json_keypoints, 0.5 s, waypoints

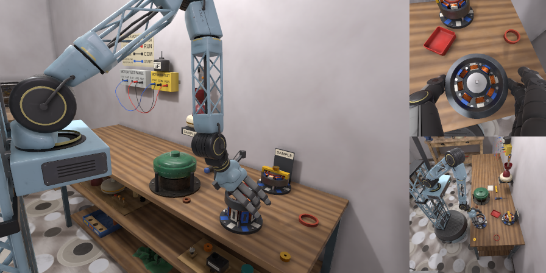R 616 -168 112, 58 0 -81, -1 -100 0, 124, tips 0 -76 176, 30 95 176, 0 71 179, -30 100 174. Base. Camera 13 -741 583, 57 77 -29, 81 -59 3
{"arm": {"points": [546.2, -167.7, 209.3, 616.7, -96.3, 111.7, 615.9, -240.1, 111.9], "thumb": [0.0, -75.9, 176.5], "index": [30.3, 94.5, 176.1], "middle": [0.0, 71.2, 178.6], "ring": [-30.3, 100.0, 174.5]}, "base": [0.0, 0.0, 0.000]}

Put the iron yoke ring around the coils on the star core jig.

{"arm": {"points": [548.3, -165.1, 190.5, 618.2, -102.1, 91.9, 617.5, -231.4, 93.6], "thumb": [0.0, -43.6, 178.2], "index": [30.3, 94.3, 176.2], "middle": [0.0, 20.3, 174.6], "ring": [-30.3, 99.7, 174.7]}}
